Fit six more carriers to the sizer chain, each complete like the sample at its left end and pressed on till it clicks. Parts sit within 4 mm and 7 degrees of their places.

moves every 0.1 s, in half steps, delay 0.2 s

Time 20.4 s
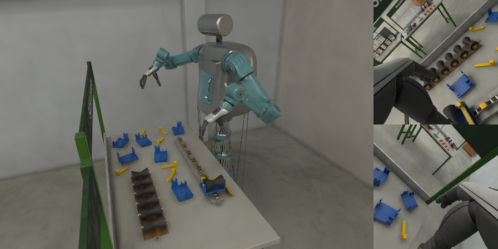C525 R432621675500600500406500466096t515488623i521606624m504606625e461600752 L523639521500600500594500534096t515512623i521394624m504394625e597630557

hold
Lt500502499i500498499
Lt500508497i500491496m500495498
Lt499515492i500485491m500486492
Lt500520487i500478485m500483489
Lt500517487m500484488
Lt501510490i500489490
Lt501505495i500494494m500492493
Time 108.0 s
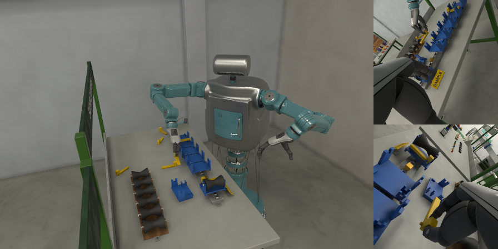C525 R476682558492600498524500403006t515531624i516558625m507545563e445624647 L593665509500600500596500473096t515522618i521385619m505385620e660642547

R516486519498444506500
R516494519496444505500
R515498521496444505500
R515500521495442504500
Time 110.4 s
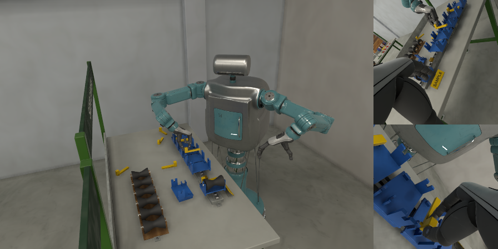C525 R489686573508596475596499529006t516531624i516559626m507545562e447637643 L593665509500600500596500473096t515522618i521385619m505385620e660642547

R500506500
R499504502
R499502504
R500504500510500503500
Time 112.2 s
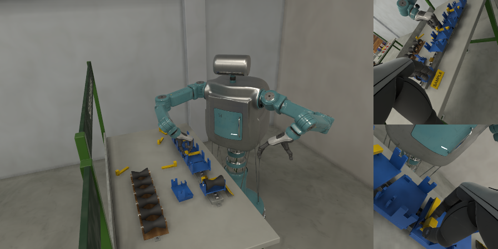C525 R489690572500600499596500529009t515529624i516560626m507545562e455637630 L593665509500600500596500473096t515522618i521385619m505385620e660642547

Rt500495500i499507500m500499504
Rt499497500
Rt500499500m500499508
Rt500501500m500500505
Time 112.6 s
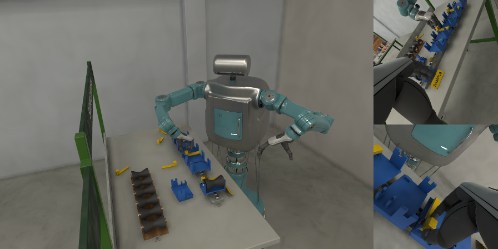C525 R489690572500600499596500529014t515525624i515565626m507544564e455637630 L593665509500600500596500473096t515522618i521385619m505385620e660642547

Rm500500503
Rm500500502
Rm500500502
hold
Rm500500502
R500496500t500498500i500502499m500500502
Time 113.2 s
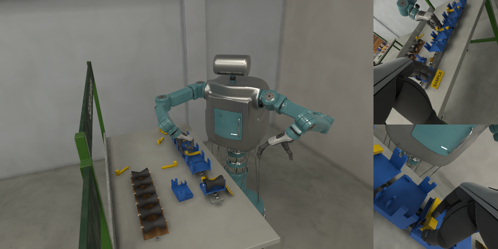C525 R489690572500600499596500529015t515526624i515568626m507544572e455637630 L593665509500600500596500473096t515522618i521385619m505385620e660642547

R497472500e498480499
R488448499t500498500i500502500m500500502e497468500
R461450496e498472499
R430470494502502501500e501484498
R417504495e504500495
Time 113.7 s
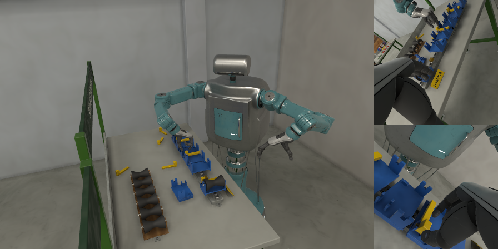C525 R487683572500600499596500529018t515524624i515570625m507544574e454634630 L593665509500600500596500473096t515522618i521385619m505385620e660642547

R427532494
R455556497
R481560499
R497542500
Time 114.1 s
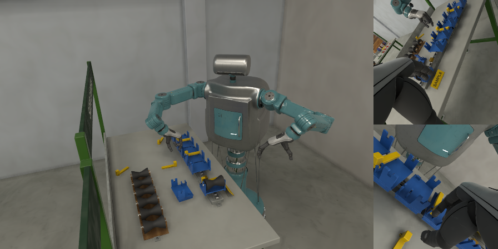C525 R472686571500600500596500528018t515524624i515571626m507543574e455633630 L593665509500600500596500473096t515522618i521385619m505385620e660642547

hold
hold
hold
R500528500
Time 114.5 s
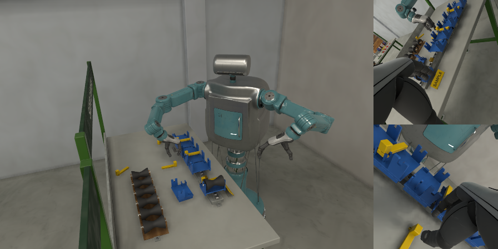C525 R471693571500600500596500528018t515524624i515571626m507543574e456638629 L593665509500600500596500473096t515522618i521385619m505385620e660642547

R500556500t500503500i500496500
R500560500t500505500i500494500
R500542500t500505500i500494500
R500530500t500504500i500494500e505508496
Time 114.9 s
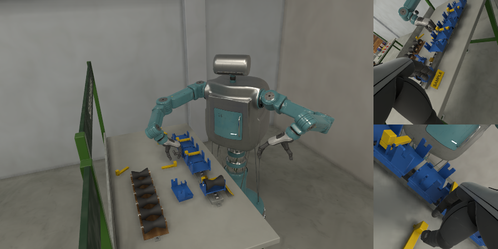C525 R471700571500600500596500528017t515525624i515569626m507543574e457641629 L593665509500600500596500473096t515522618i521385619m505385620e660642547

R500526500t500504500i500494500
R500516500t500504500i501494500
Rt500504500i501493500
Rt500501500i501496499
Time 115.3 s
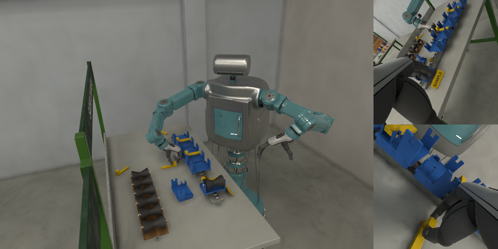C525 R471706571500600500596500528008t515530624i515562626m507544574e458644628 L593665509500600500596500473096t515522618i521385619m505385620e660642547

Rt500506498i501492497m500500498
Rt501511496i502488495m500500497
Rt501514495i502488495
Rt501514496i502488496m500500497
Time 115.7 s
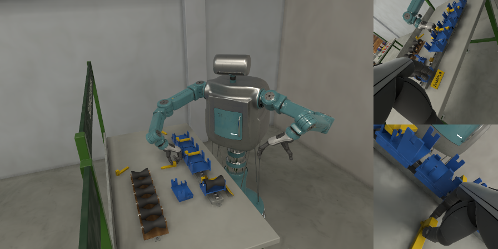C525 R471706571500600500596500528006t515530624i516559626m507544574e458644628 L593665509500600500596500473096t515522618i521385619m505385620e660642547

Rm500500497
Rm500500497
R501480498i502487496m500500497
R501446498
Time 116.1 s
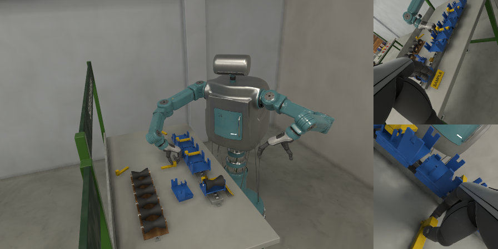C525 R471707571500600500596500528005t515532624i516559625m507544569e458644628 L593665509500600500596500473096t515522618i521385619m505385620e660642547

R501414498500506500500m500500497
R502400497502516501500
R507410493504530501500t502513496m500500497e482452519
R511434491506544499500e480462525
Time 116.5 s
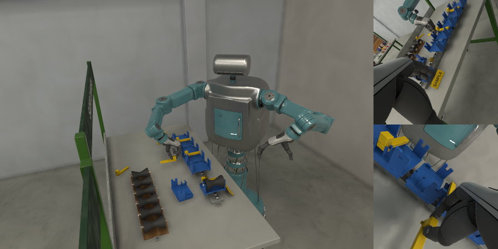C525 R472694570500600500597501525005t515531624i516559626m507544567e456640629 L593665509500600500596500473096t515522618i521385619m505385620e660642547

R514458488506552499500m500501497
R514470488504556498500
R514480488504558498500
R515484486504560498500
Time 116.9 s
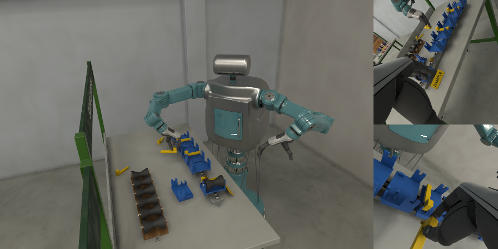C525 R474681568500600503600500493005t515531624i516559626m507544564e452632634 L593665509500600500596500473096t515522618i521385619m505385620e660642547

R515488486504560498500e481482533
R514490488504558498500
R514492488504558498500
R514494488505560496500
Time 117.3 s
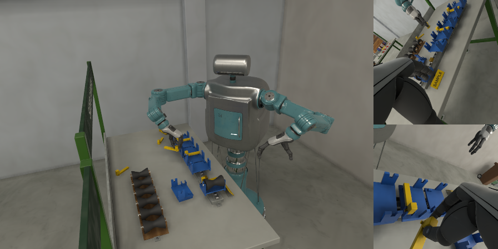C525 R477678566503600506588500453006t515531624i516559626m507545563e448630641 L593665509500600500596500473096t515522618i521385619m505385620e660642547

R514498488504560495500
R515500489501560496500e492472524
R514498488501560496500e497462518
R514496488504558495500
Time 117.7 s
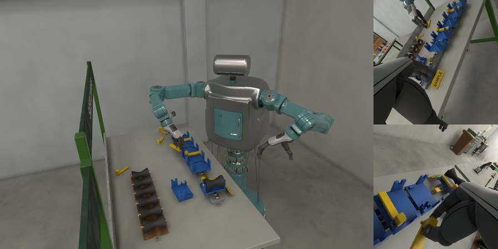C525 R480677563508600506561501420006t515531624i516559626m507545563e445626647 L593665509500600500596500473096t515522618i521385619m505385620e660642547

R514498488502558494500
R515500489502560494500
R515498489501560496500
R515498489501560496500
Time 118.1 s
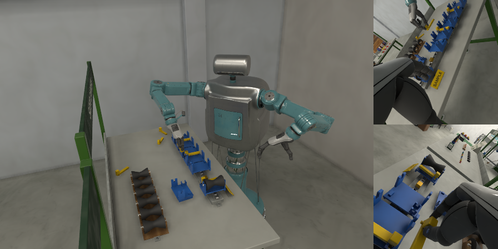C525 R483677560513599503523500403006t515531624i516559626m507545563e446619649 L593665509500600500596500473096t515522618i521385619m505385620e660642547

R515500489499560494500
R515500489499560494500
R514498488499562494500e521484468
R517498487496562495500
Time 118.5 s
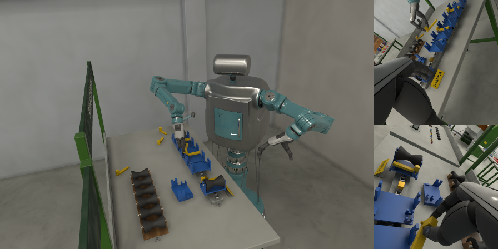C525 R487677558516599497481501402006t515531624i516559626m507545563e448612646 L593665509500600500596500473096t515522618i521385619m505385620e660642547

R517500487496560495500
R515498489496560495500
R515500489498560496500
R517500490497560498500e540492448
